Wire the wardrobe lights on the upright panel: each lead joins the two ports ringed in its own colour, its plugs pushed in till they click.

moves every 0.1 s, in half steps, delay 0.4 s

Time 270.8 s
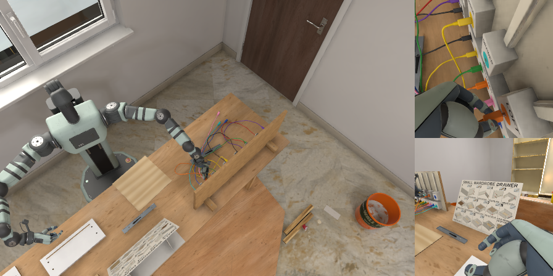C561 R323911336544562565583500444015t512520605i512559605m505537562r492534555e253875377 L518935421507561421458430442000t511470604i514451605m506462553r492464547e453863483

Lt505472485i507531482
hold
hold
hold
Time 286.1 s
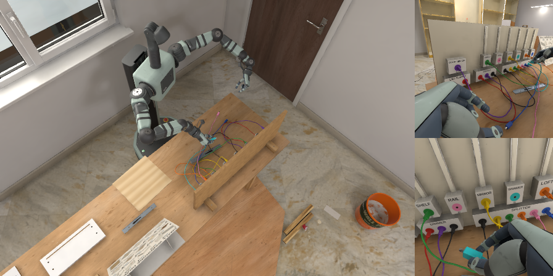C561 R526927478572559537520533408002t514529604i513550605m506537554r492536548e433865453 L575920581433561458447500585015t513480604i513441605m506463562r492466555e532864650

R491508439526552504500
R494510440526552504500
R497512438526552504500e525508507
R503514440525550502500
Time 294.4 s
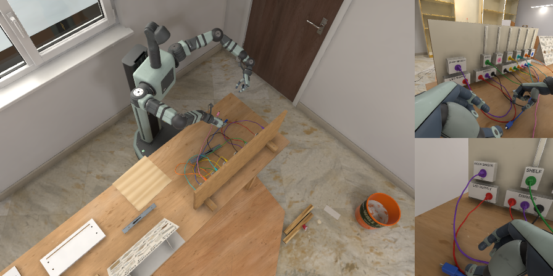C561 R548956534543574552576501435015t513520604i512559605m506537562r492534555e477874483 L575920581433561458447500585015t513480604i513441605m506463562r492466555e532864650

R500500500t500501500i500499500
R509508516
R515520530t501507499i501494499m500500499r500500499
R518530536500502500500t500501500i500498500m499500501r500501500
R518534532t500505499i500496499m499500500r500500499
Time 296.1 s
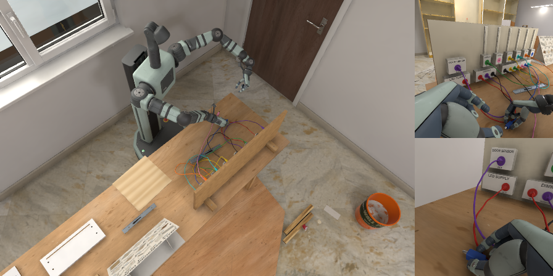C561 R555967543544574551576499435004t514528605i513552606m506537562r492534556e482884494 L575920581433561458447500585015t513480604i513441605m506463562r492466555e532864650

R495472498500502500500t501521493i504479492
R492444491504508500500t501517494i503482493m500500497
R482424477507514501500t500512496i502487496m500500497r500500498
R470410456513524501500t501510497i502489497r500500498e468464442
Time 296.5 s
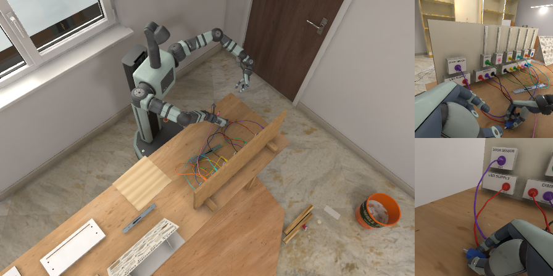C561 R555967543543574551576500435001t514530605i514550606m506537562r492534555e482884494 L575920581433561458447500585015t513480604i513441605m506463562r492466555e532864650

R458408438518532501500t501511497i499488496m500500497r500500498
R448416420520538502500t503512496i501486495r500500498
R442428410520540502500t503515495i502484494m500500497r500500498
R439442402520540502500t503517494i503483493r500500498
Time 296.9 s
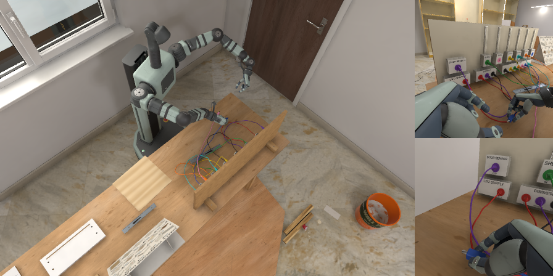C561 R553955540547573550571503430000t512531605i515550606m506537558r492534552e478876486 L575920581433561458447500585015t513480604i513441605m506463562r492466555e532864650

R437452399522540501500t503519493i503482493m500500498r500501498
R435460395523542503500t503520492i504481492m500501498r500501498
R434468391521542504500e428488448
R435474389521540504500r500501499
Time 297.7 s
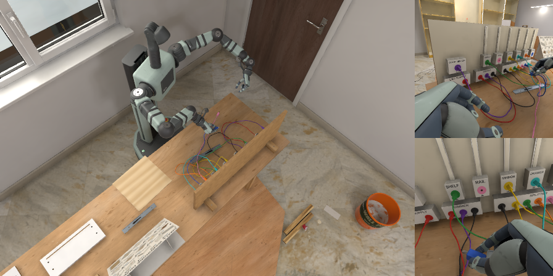C561 R530930500570561537523529407001t513530605i513549606m506538553r492535548e451868460 L575920581433561458447500585015t513480604i513441605m506463562r492466555e532864650

R439494387519540503500e411510480
R441496388519538503500
R445500387520538502500
R446500384520538502500
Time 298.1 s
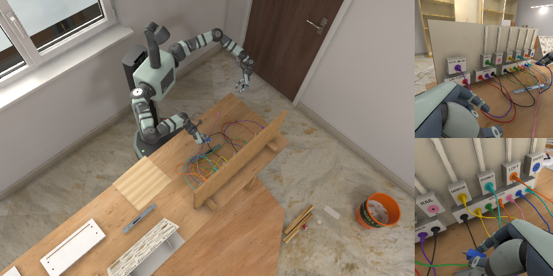C561 R517927476578557525497543410001t513530605i513550606m506538553r492536547e431866452 L575920581433561458447500585015t513480604i513441605m506463562r492466555e532864650

R448504383520540502500
R452508383520540502500
R457512384520540502500
R464516385520540502500
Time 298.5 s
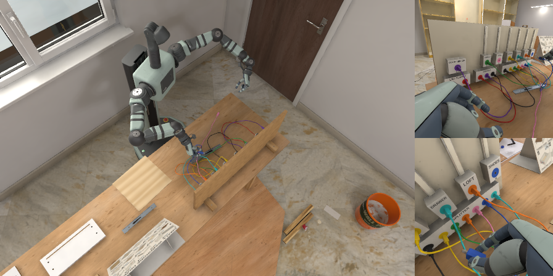C561 R505927452582556510472556422001t513530605i514550606m506538553r492536547e413868451 L575920581433561458447500585015t513480604i513441605m506463562r492466555e532864650

R472520388520540502500
R487522408516532502500t501511496i501488496e538506497
R499520431510522502500t501513496i501486495e539512499
R505516456504512500500t501515495i502485494e534508498
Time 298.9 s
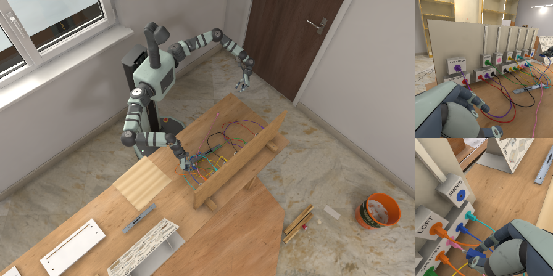C561 R496929427582557495451565442001t513530605i514550606m506538553r492536547e408869451 L575920581433561458447500584015t513480604i513441605m506463562r492466555e532864650

R509512475t502517494i503483494
R506506489t501512496i502489496
Rt501511497i502490497
hold
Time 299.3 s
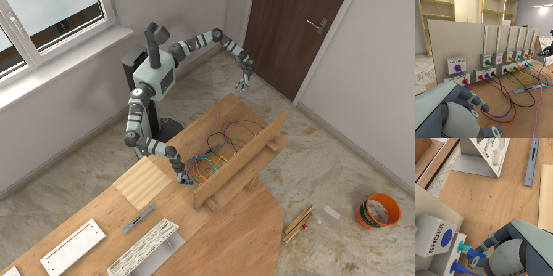C561 R493934409579559485440570461001t513530605i513550606m506538553r492536547e415871450 L575920580433561458447500585015t513480604i513441605m506463562r492466555e532864650

hold
R501496497501498502500r500500501
R506496493503494503500
R509496492505492502500
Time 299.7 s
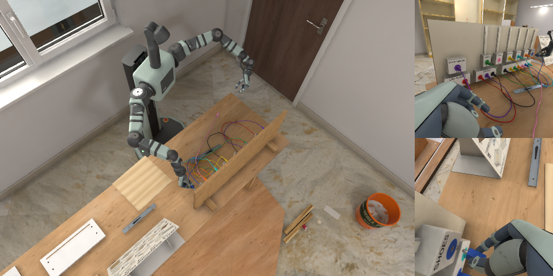C561 R495935406579559484440570462001t513530605i513550606m506538553r492536547e416871450 L575920580433561458447500585015t513480604i513441605m506463562r492466555e532864650

R508496492505492502500
R506496493
R504498494501498502500
R503498497
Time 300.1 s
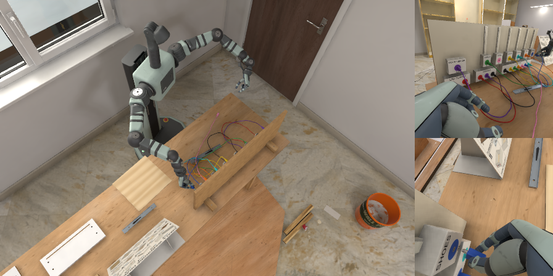C561 R496935405579560487440570461001t513530605i514550606m506538553r492536548e419870450 L575920580433561458447500584015t513480604i513441605m506463562r492466555e532864650

R501498497
hold
R500500500
hold
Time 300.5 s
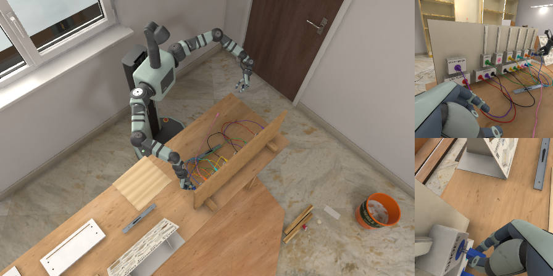C561 R497935403578562490440570461001t513530605i514550606m506538553r492536548e422870451 L575920580433561458447500585015t513480604i513441605m506463562r492466555e532864650

hold
R498498501
Rt502512496i502487496
R499498498503498503500i502486495r500500499
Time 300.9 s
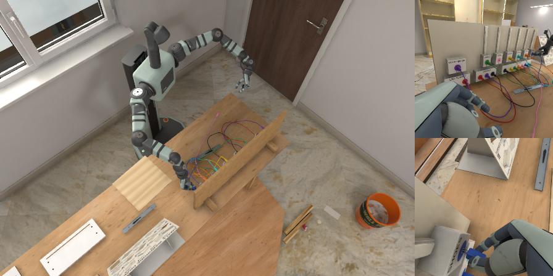C561 R498935403578562490440570461001t513530605i514550606m506538553r492536548e422870451 L575920580433561458447500585015t513480604i513441605m506463562r492466555e532864650

R501498497507498506500t502513496
R505498496506498504500
R507498495t502514495i501485495
R506498493t503516494i502483494
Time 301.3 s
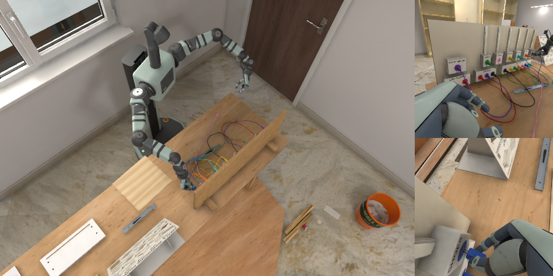C561 R498935403578562491440570461001t513530605i514550606m506538553r492536548e423870451 L575920581433561458447500585015t513480604i513441605m506463562r492466555e532864650

R506498493t504519493i503481493
Rt504520492i504478491
R505500496t505521491i504476489
Rt505523490i503473487
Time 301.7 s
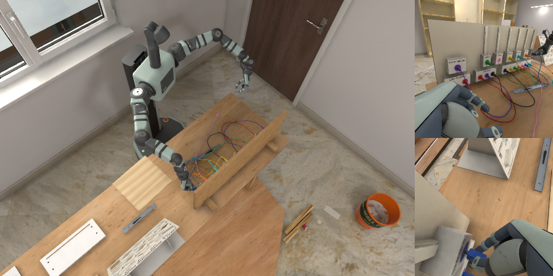C561 R498935402577564494439570463001t512531605i513550606m506538553r492536547e427869451 L575920581433561458447500585015t513480604i513441605m506463562r492466555e532864650

hold
Ri505475488
Rt507528486i506470484
R508500499t508531484i507468482
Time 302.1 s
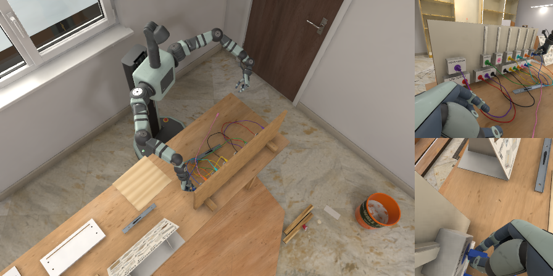C561 R499935401576564494439569463000t511531605i513550606m506538553r492536547e428869451 L575920581433561458447500585015t513480604i513441605m506463562r492466555e532864650

R514498496t508531483i507467481
R519498494
R522496495
R520496496
R523494497
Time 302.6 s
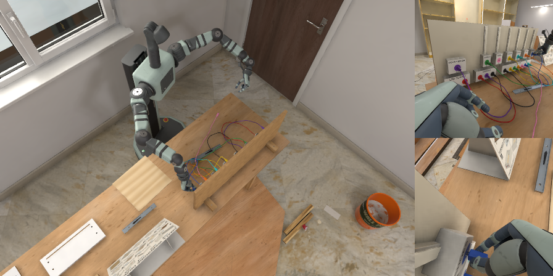C561 R499935401576564494438569463000t511532605i513550606m506538553r492536547e429869452 L575920581433561458447500585015t513480604i513441605m506463562r492466555e532864650

Rt510528485
R520496496
Rt507528484
hold
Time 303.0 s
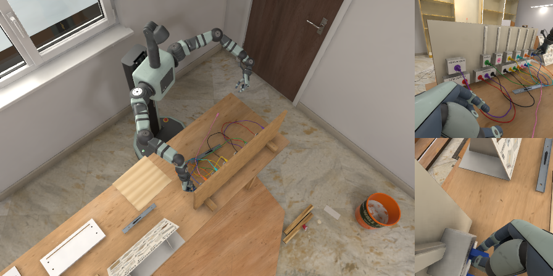C561 R500935401576565494438569463000t510534604i513552607m506538553r492536547e432869452 L575920581433561458447501585015t513480604i513441605m506463562r492466555e532864650

R516496497t505521490i505473488
R511498500t502506498i501491498
R503498501t501499501i500499500
R499500503t502498501i500499500
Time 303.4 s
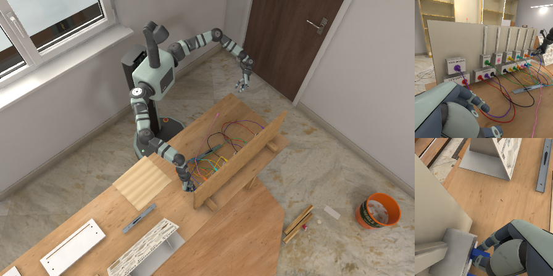C561 R500935401576565494438569463000t509535603i513553607m506538553r492536547e432869453 L575920581433561458447501585015t513480604i513441605m506463562r492466555e532864649

R495498504t502498500i500499499
R489488509i500500499
R484476518500498500500t501497499i500502499
R484466539496492500500t501492501i500503499m500500502r500499503
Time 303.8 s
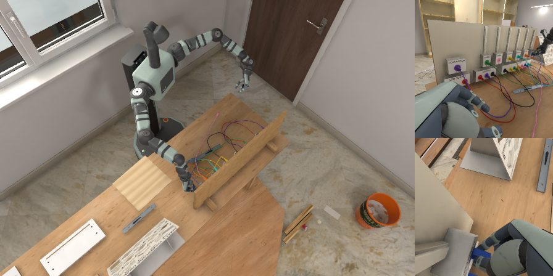C561 R501935400576564493438569463000t508534603i512555607m506538553r492536547e431869452 L575920581433561458446500584015t513480604i513441605m506463562r492466555e532864650

R491464565492482497500t502488501i501503498m500500504r500499504
R502468597486468493500m500500506r500500505
R514476618479458492500i501495498r500499505
R519486627477454492500t501497500m499500505r500499504
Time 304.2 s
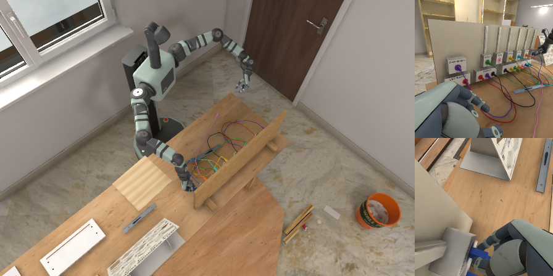C561 R499932402576564494439569462004t510532603i512560607m506538553r492536547e425867451 L575920580433561458446500584015t513480604i513441605m506463562r492466555e532864650

R524492627480454493500i500498500m499499504r500499503
R526500626480456493500
R528504625480456493500r500500501e506510499
R528506625480456493500
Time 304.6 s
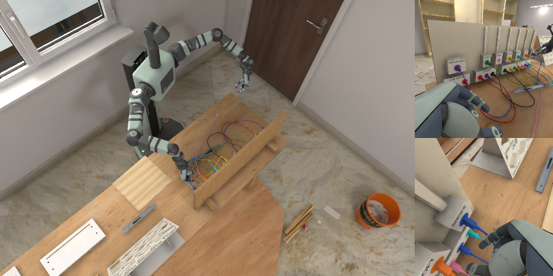C561 R500926423579561505454566441015t512521604i513561605m506538559r492535553e412867451 L575920581433561458446500584015t513480604i513441605m506463562r492466555e532864650

R532506626482458493500
R534510625482458493500
R533514623480458493500
R533516623479458492500e570512505
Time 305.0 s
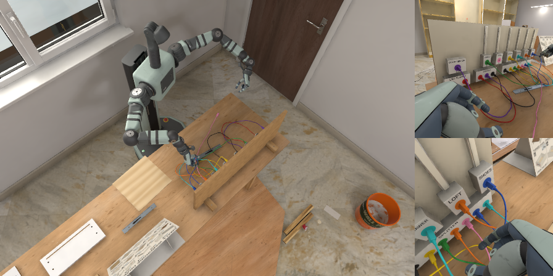C561 R506926449578559522479557420015t512520604i513560605m505536562r492534555e413868451 L575920580433561458447500585015t513480604i513441605m506463562r492466555e532865650

R532516621481458491500
R532520621482458493500
R534524620480458493500
R537526621479456492500
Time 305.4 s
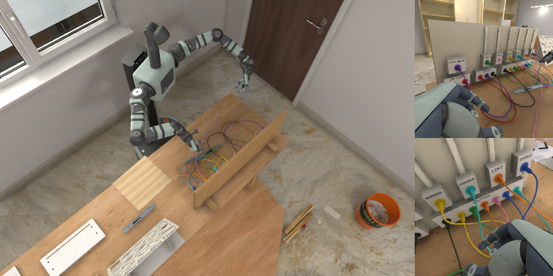C561 R514929476572560536508544411015t512520604i513560605m505536562r492534555e425868451 L575920581433561458447500585015t513480604i513441605m506463562r492466555e532864650

R535530618479456492500e580530533
R534534616480458493500e578538540
R533538617480456493500
R534542614479454492500
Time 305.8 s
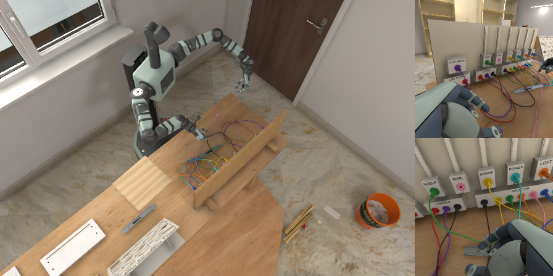C561 R521934502562562548537530412015t512520604i513560605m505536562r492534555e443872456 L575920581433561458447500585015t513480604i513441605m506463562r492466555e532864650

R532550606479454492500
R529556592481458491500
R521558574482462493500
R513548546486472493500
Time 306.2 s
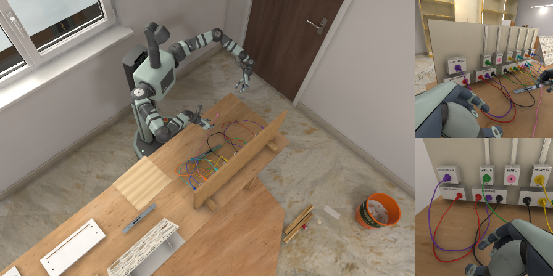C561 R528941527548567556565515426015t512520604i513560605m505536562r492534555e459879465 L575920581433561458447500585015t513480604i513441605m506463562r492466555e532864650

R507534525491482495500
R499518509497490497500
hold
R497498499500500500500
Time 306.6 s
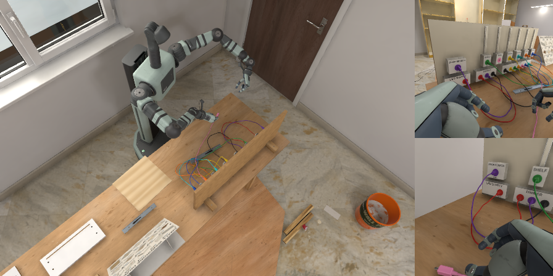C561 R534953545535573558584502446015t512520604i513560605m505536562r492534555e469884475 L575920581433561458447500585015t513480604i513441605m506463562r492466555e532864650

hold
hold
R512516517500496500500t500501500
R522534532500492500500t501499500
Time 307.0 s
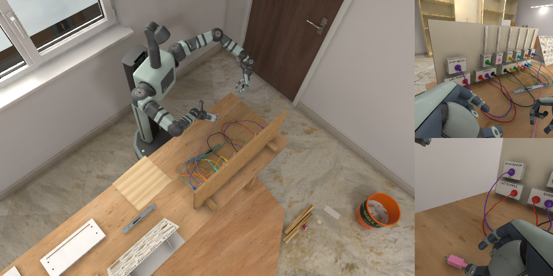C561 R534957547533574559588500452015t512520604i513560605m505536562r492534555e470885476 L575920581433561458447500585015t513480604i513441605m506463562r492466555e532864650

R520544533500492500500t501504500i500497500
R514540522500494500500t500500501i499501500e511534526
R506530513500496500500t500504500i500497500
R501518506t500504500i500497500
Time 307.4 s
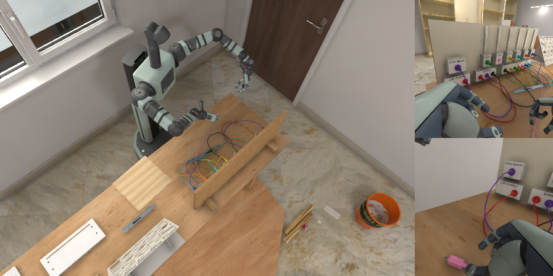C561 R536959550531574559588500453015t512521604i513560605m505536562r492534555e473887480 L575920581433561458447500585015t513480604i513441605m506463562r492466555e532864650

R499508503500498500500t500505500
Ri500497500
Rt499504500i500497500
Rt499504500i500497501
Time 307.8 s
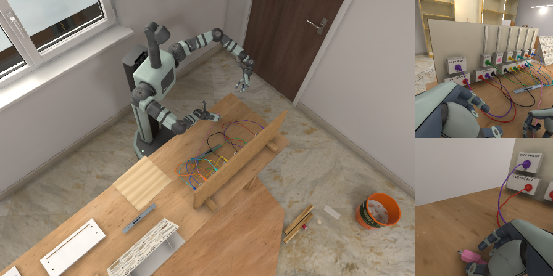C561 R539967554529575560590500457012t513523605i513559605m505536562r492534555e475892484 L575920581433561458447500585015t513480604i513441605m506463562r492466555e532864650

Rt499505500i500497501
R497500497t498505500i500496500
R495490498t498505500i500494500
R497474497500502500500i500493500
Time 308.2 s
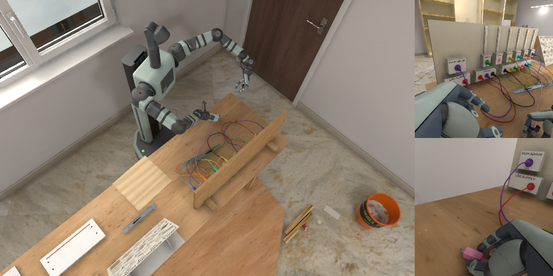C561 R539967555528574561591500457007t514526605i513555605m505536562r492534555e475892484 L575920581433561458447500584015t513480604i513441605m506463562r492466555e532864650

R498450494504506500500t500506498i501493498
R497430488512512502500t502511496i502489496m501500497r500500497
R499414477521524504500t502510496i502492496
R499406463528534505500i501493497
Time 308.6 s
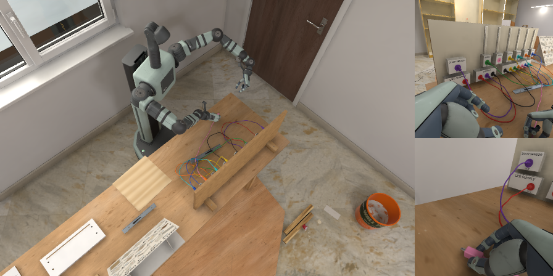C561 R539966554528575560590500457002t513530605i513552606m505537562r492534555e475891483 L575920581433561458447500585015t513480604i513441605m506463562r492466555e532864650

R502412454532540508500m500500497r500500498e470484461
R502426449534540509500t501508497r500500498
R502442445534540509500m500500497r500500498
R503452442534542507500t501507498m500500497r500500498
